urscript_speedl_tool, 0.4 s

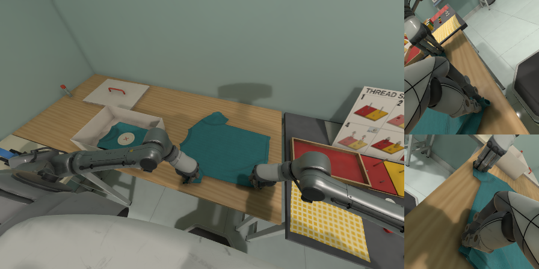R 229 627 223, 0 100 0, -95 0 31, 0, tips 17 44 135, 24 51 134, 9 56 136, -11 52 132. L -60 628 252, 0 100 0, -95 0 31, 0, tips 17 -44 136, 26 -58 136, 6 -57 136, -11 -52 132. Base. Head 18 52. Camera 655, 0 79 61, 100 0 0

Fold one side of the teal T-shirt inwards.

speedl(in_tool([0.007, 0.001, 0.002, 0.00, 0.00, 0.00]), a=5) # right
rq_move(255) # right
set_thumb([0.000, 0.000, 0.000]) # right
set_index([0.000, 0.000, 0.000]) # right
set_middle([0.000, 0.000, 0.000]) # right
set_ring([0.000, 0.000, 0.000]) # right
speedl(in_tool([0.024, 0.004, 0.000, 0.00, 0.01, 0.00]), a=5) # left
rq_move(255) # left
set_thumb([0.000, 0.000, 0.000]) # left
set_index([0.000, 0.000, 0.000]) # left
set_middle([0.000, 0.000, 0.000]) # left
set_ring([0.000, 0.000, 0.000]) # left
set_base([0.000, 0.000, 0.000])
set_head([0.00, 0.00])
